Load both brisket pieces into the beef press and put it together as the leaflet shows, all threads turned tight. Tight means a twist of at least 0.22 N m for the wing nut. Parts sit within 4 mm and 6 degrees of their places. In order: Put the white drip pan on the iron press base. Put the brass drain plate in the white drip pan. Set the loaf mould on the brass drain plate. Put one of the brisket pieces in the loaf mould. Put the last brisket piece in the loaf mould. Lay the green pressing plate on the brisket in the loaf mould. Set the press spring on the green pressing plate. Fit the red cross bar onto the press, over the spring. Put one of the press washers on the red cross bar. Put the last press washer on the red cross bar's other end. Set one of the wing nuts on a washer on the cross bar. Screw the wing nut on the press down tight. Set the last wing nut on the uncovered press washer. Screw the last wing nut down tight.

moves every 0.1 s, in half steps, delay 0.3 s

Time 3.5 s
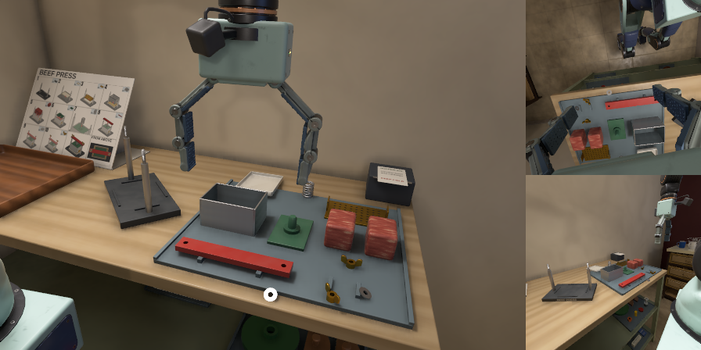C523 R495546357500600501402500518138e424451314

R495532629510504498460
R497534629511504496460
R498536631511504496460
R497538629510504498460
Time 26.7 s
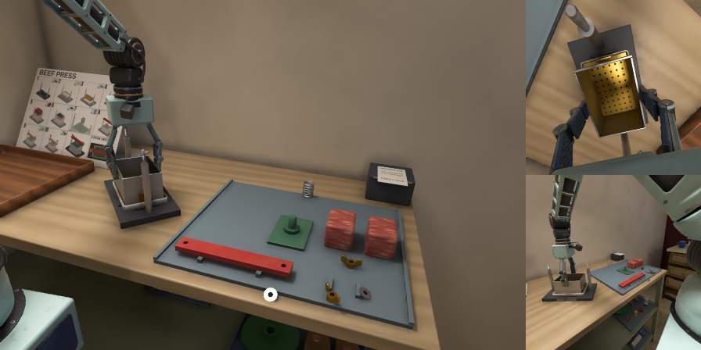C523 R422587450499600500415499448092e406474376

hold
hold
hold
hold
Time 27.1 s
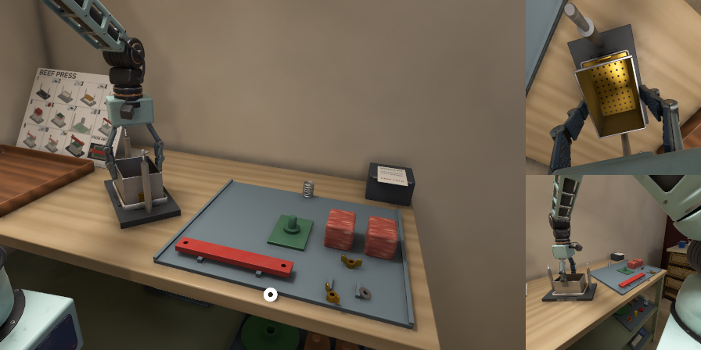C523 R422588450499600500415499448106e406474376

R502476500
R506450497500502500500
R526426485500512500500
R554416472500526500500
R588432461500544500500
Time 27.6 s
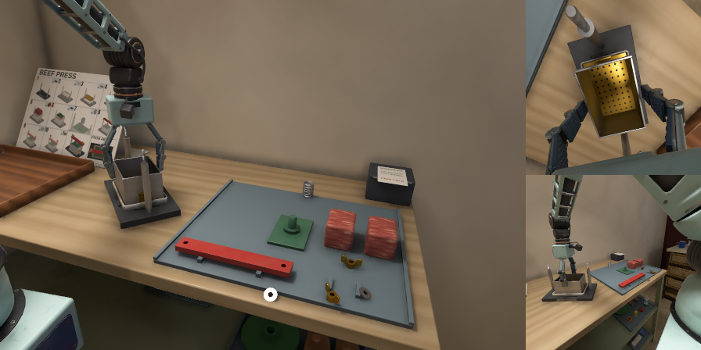C523 R423582450499600500414499448106e407472374

R612460455500558500490
R620488456500568500500e525494493
R621504459498574500500e522504508
R612516465498576500500e524510518
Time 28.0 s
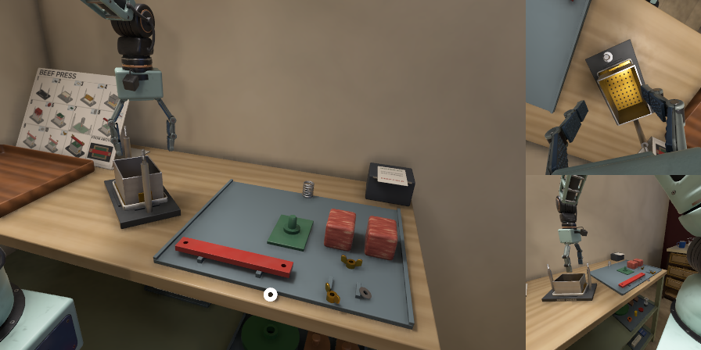C523 R437569443499600501404499471106e412465365

R608520468500576498500e524514522
R604522469500574498500e523520526
R599522472500574498500
R599522472500576498500
